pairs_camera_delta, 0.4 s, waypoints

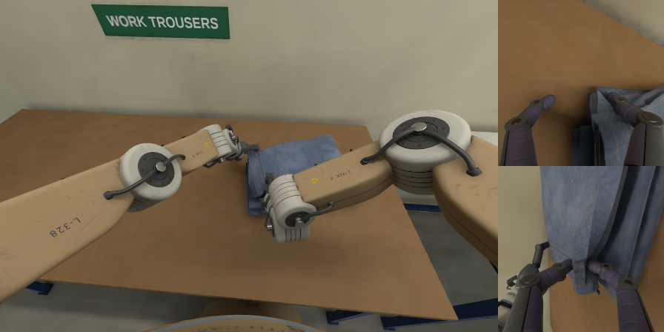R 60 66 634, -8 -22 97, 6 97 22, 17, tips 0 -17 145, 0 16 146. L -16 -46 786, 25 6 97, 92 -32 -22, 75, tips 0 46 146, 0 -45 147. Base. Head 3 49. Camera 1415, 0 -66 -75

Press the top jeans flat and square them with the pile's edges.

R: position x=+0 y=+4 z=+1 rotation rx=+0.4 ry=+0.3 rz=-0.2 grip=-17 thumb thumb_x=+0 thumb_y=+17 thumb_z=-6 index index_x=+0 index_y=-23 index_z=-9 | L: position x=+0 y=+2 z=+0 rotation rx=-0.1 ry=-0.1 rz=+0.3 thumb thumb_x=+0 thumb_y=-1 thumb_z=+1 | base forward=+0 left=+0 turn_left=+0.0 | head pan=+0.0 tilt=-0.4
